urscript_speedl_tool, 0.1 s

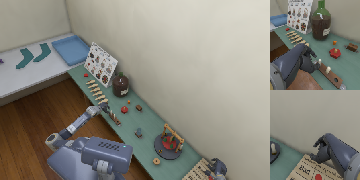R 579 1152 448, -8 82 57, 63 -40 67, 16, tips 15 25 124, 15 68 125, 7 43 74, -10 40 66, -22 39 59. L -139 1220 893, 53 84 12, 17 3 -98, 14, tips 15 -26 124, 15 -67 126, 7 -43 74, -10 -40 66, -21 -39 59. Base. Camera 1304, 5 73 68, 100 -6 0

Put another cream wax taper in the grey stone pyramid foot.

speedl(in_tool([0.000, 0.000, 0.000, 0.00, 0.00, 0.00]), a=5) # right
rq_move(214) # right
set_thumb([0.000, 0.000, 0.000]) # right
set_index([0.000, 0.000, 0.000]) # right
set_middle([0.000, 0.000, 0.000]) # right
set_ring([0.000, 0.000, 0.000]) # right
set_little([0.000, 0.000, 0.000]) # right
speedl(in_tool([0.004, 0.001, 0.056, 0.00, 0.00, 0.00]), a=5) # left
rq_move(219) # left
set_thumb([0.000, 0.000, 0.000]) # left
set_index([0.000, 0.000, 0.000]) # left
set_middle([0.000, 0.000, 0.000]) # left
set_ring([0.000, 0.000, 0.000]) # left
set_little([0.000, 0.000, 0.000]) # left
set_base([0.000, 0.000, 0.00])
